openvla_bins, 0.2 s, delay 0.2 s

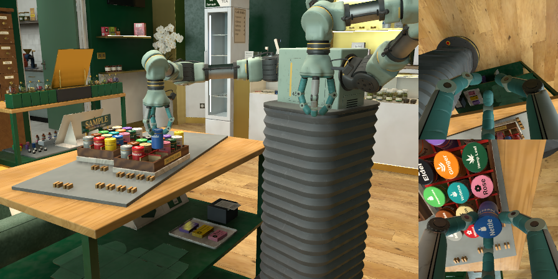R -187 -32 1455, 0 97 23, 42 21 -89, 38, tips 0 -27 146, 23 14 146, -23 14 146. L 288 -80 1098, 1 97 24, -31 23 -92, 26, tips 0 21 147, 18 -10 147, -18 -11 147. Base. Camera 470, 0 -97 -23

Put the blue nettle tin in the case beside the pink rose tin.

129 140 130 128 128 128 41 128 128 128 128 128 128 128 128 128 128 128 128 128 128 128 46 128 128 128 128 128 128 128 128 128 128 128 128
